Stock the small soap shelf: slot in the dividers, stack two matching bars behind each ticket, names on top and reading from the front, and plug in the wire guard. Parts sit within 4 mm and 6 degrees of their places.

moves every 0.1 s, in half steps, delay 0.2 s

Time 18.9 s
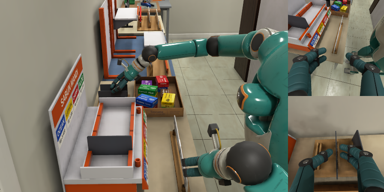C528 R462648548430571499498500600010t500487643i512514645m488515645e577603561 L534618387486567573598500519049t500534646i512467647m488467647e590613298

R497514499t500502501i500496500m500496500
R500506500t500504500i500495500m500495500
Rt500505500i500495500m500495500
R500502500t500505500i500495500m500495500
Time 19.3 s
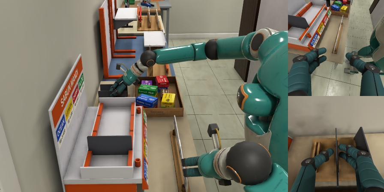C528 R461651547430571499498500600009t500486645i512512646m488513646e576605560 L534618387486567573598500519049t500534646i512467647m488467647e590613298

Rt500504500i500495500m500495500
Rt500505500i500495500m500495500
Rt500504498i500497498m500497498
Rt500514492i500489494m500489494
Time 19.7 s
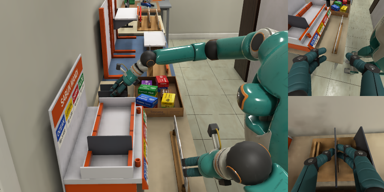C528 R461651547430571499498500600001t500491646i512508647m488508647e576605560 L534618387486567573598500519049t500534646i512467647m488467647e590613298

Rt500523486i500482490m500482490
Rt500525484i500480489m500480489
hold
Rt500524485
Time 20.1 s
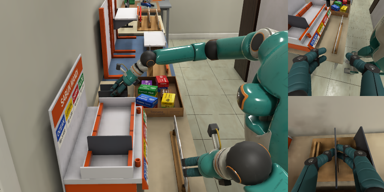C528 R461651547430571499498500600000t500493644i512507646m488507646e576605560 L534618387486567573598500519049t500534646i512467647m488467647e590613298

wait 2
R500484500
R499466498
R502450485
R503442470e496470508
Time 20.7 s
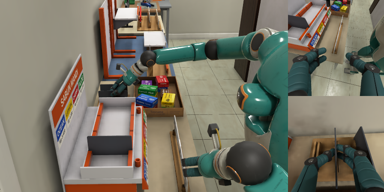C528 R461649547430571499498500600000t500493644i512507646m488507646e576603560 L534618387486567573598500519049t500534646i512467647m488467647e590613298

R504436446
R507432427
R509434409
R510430398502500499500
